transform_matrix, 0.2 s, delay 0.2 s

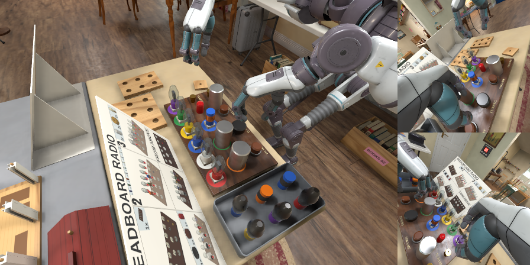R 724 50 230, 1 1 -100, 76 65 1, 41, tips 22 27 153, 30 88 154, 6 89 154. L 630 288 154, -1 0 -100, -89 47 1, 41, tips 22 -27 153, 30 -88 154, 6 -89 154. Camera 921 612 562, -21 -59 -78, -95 33 1
right matrix: -0.654 0.756 0.008 0.724 0.756 0.654 0.014 0.050 0.005 0.015 -1.000 0.230; gripper: 0.041; thumb: 0.022 0.027 0.153; index: 0.030 0.088 0.154; middle: 0.006 0.089 0.154
left matrix: -0.465 -0.885 -0.007 0.630 -0.885 0.465 0.003 0.288 0.000 0.008 -1.000 0.154; gripper: 0.041; thumb: 0.022 -0.027 0.153; index: 0.030 -0.088 0.154; middle: 0.006 -0.089 0.154

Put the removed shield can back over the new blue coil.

right matrix: -0.655 0.756 -0.002 0.723 0.756 0.655 0.001 -0.040 0.002 -0.001 -1.000 0.237; thumb: 0.021 0.026 0.153; middle: 0.006 0.090 0.154
left matrix: -0.505 -0.863 -0.009 0.647 -0.863 0.505 0.002 0.186 0.003 0.009 -1.000 0.154; middle: 0.006 -0.089 0.155
